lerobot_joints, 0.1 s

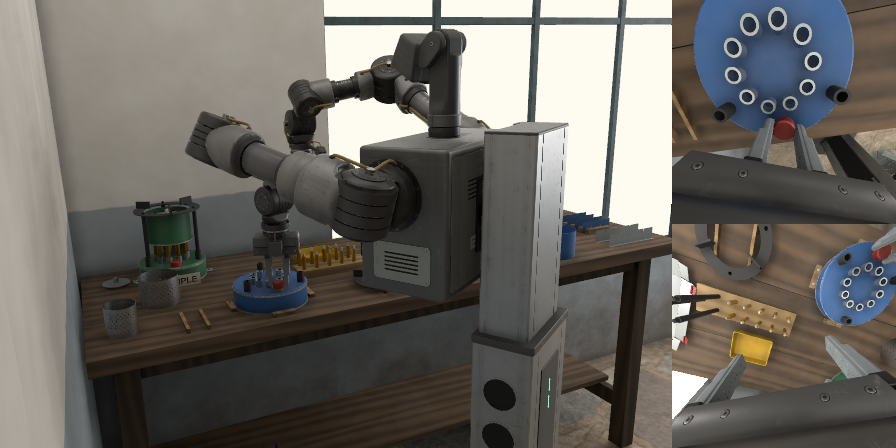R joints 124 18 -125 82 -72 35 149, 593 -222 241, 0 0 -100, 0 100 0, 110. L joints 105 0 -114 96 -65 12 133, 489 20 81, 0 0 -100, -80 -61 -1, 29. Torso joints 681. Base. Camera -462 1057 582, 58 -78 -25, -81 -59 -3
{"right_j1.pos": 123.9, "right_j2.pos": 18.3, "right_j3.pos": -125.1, "right_j4.pos": 82.1, "right_j5.pos": -71.7, "right_j6.pos": 34.8, "right_j7.pos": 149.5, "right_grip.pos": 100, "left_j1.pos": 105.3, "left_j2.pos": 0.4, "left_j3.pos": -113.8, "left_j4.pos": 96.2, "left_j5.pos": -65.1, "left_j6.pos": 12.5, "left_j7.pos": 132.5, "left_grip.pos": 26, "t1.pos": 680.8, "forward.pos": 0.0, "left.pos": 0.0, "turn_left.pos": 0.0}

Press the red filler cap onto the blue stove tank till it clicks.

{"right_j1.pos": 123.9, "right_j2.pos": 18.3, "right_j3.pos": -125.2, "right_j4.pos": 82.1, "right_j5.pos": -71.7, "right_j6.pos": 34.8, "right_j7.pos": 149.4, "right_grip.pos": 100, "left_j1.pos": 104.5, "left_j2.pos": 0.3, "left_j3.pos": -114.2, "left_j4.pos": 95.9, "left_j5.pos": -64.8, "left_j6.pos": 11.8, "left_j7.pos": 132.3, "left_grip.pos": 0, "t1.pos": 680.7, "forward.pos": -0.1, "left.pos": 0.0, "turn_left.pos": 0.0}
